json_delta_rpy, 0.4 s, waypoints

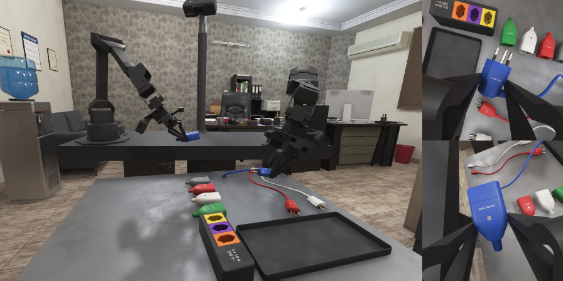R 306 -97 167, -3 61 -79, 100 5 -1, 42. L 555 119 128, 2 -36 -93, -99 -10 2, 34. Camera 994 -90 296, -97 13 -20, 12 99 3

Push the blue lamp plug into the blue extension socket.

{"right": {"position": {"x": 10.5, "y": 23.5, "z": 55.9}, "rotation": {"roll": 5.7, "pitch": 0.3, "yaw": -2.2}, "grip": 0.49}, "left": {"position": {"x": -45.5, "y": 4.6, "z": 92.8}, "rotation": {"roll": -10.8, "pitch": -2.8, "yaw": 0.8}, "grip": 0.36}}
